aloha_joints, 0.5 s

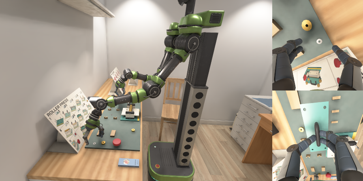R joints -27 13 96 -18 -73 -153, 564 -14 988, 1 0 -100, -100 1 -1, 6, tips 0 -11 144, 12 12 146, -12 12 146. L joints 21 32 53 -26 -52 -138, 657 477 898, 0 0 -100, 61 79 0, 81, tips 0 49 146, 12 -49 147, -12 -49 147. Torso joints 750. Base. Camera 381 1142 1510, 2 -93 -37, -100 -4 3
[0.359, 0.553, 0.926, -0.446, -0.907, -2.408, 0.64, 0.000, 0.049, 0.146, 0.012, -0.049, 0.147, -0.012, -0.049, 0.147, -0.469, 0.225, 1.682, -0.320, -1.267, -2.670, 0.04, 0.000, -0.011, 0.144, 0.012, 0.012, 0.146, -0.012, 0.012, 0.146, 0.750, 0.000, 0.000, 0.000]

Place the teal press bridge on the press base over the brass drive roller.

[0.359, 0.553, 0.926, -0.446, -0.906, -2.408, 0.64, 0.000, 0.050, 0.146, 0.012, -0.048, 0.147, -0.012, -0.048, 0.147, -0.753, 0.257, 1.744, -0.465, -1.457, -2.457, 0.00, 0.000, 0.012, 0.132, 0.012, -0.008, 0.137, -0.012, -0.007, 0.137, 0.750, 0.000, 0.000, 0.000]
